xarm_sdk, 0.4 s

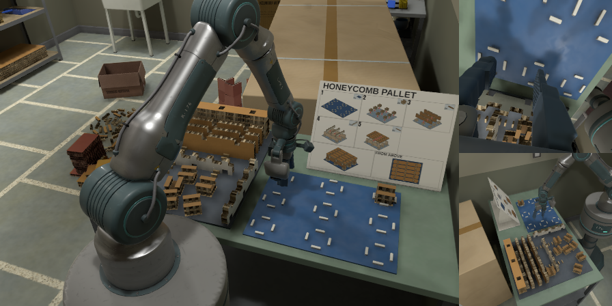R 149 -513 89, 0 -1 -100, -59 81 -1, 67. Base. Camera -543 114 872, 69 -43 -58, -56 -83 -5
arm.set_servo_cartesian([149.3, -512.8, 88.6, -179.6, -0.3, -144.2])
arm.set_gripper_position(630)
base.move(0.0, 0.0, 0.0)

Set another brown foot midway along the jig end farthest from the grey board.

arm.set_servo_cartesian([216.3, -435.8, 92.6, -179.9, 0.2, -143.4])
